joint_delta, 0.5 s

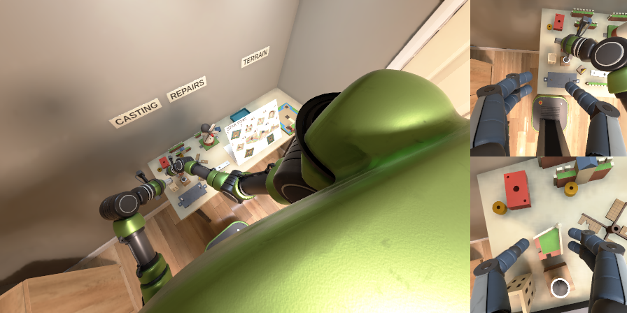R joints -19 19 53 42 -37 81, 648 -12 886, 48 -7 -88, -15 -99 0, 61, tips 0 -40 145, 12 38 147, -12 38 146. L joints -13 -8 132 34 -91 104, 458 83 1146, 43 -1 -90, -2 -100 0, 52, tips 0 35 146, 12 -33 147, -12 -34 147. Torso joints 820. Base. Camera 85 -41 1809, 38 -31 -87, -62 -78 0

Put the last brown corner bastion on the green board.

R496539375590565390499t500502500i500498500m500498500 L500500500500500500501t500500500i500500500m500500500 B500500500
